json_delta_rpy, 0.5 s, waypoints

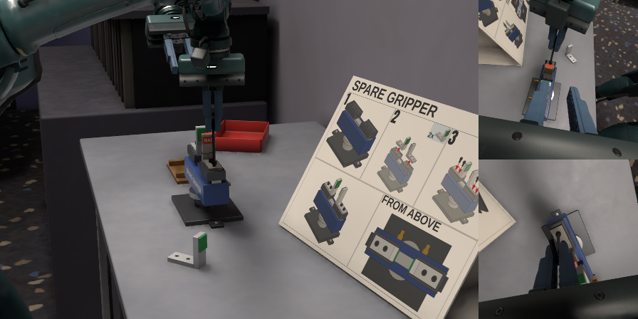R 451 10 190, 1 -1 -100, -97 23 -2, 5. L 435 173 264, 0 -81 -58, -100 0 0, 26. Base. Camera 144 -1206 541, 27 91 -31, 96 -28 0

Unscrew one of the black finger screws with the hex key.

{"right": {"rotation": {"roll": 0.3, "pitch": 0.7, "yaw": 63.5}, "grip": 0.00}, "left": {"position": {"x": 0.3, "y": -0.4, "z": -0.2}}}
